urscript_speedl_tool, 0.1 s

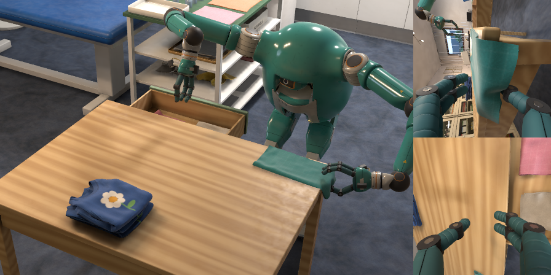R -70 1077 1914, -19 91 -37, 41 41 81, 40, tips 0 -29 146, 12 28 147, -12 27 147. L 444 1201 1589, -95 17 25, 15 98 -8, 48, tips 0 33 146, 12 -32 147, -12 -32 147. Base. Camera 1978, 1 55 84, 100 -2 0

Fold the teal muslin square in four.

speedl(in_tool([0.000, 0.000, 0.000, 0.00, 0.00, 0.00]), a=5) # right
rq_move(174) # right
set_thumb([0.000, 0.000, 0.000]) # right
set_index([0.000, 0.000, 0.000]) # right
set_middle([0.000, 0.000, 0.000]) # right
speedl(in_tool([-0.007, -0.002, -0.022, 0.00, 0.00, 0.00]), a=5) # left
rq_move(164) # left
set_thumb([0.000, -0.023, 0.000]) # left
set_index([0.000, 0.020, -0.001]) # left
set_middle([0.000, 0.020, -0.001]) # left
set_base([0.000, 0.000, 0.00])
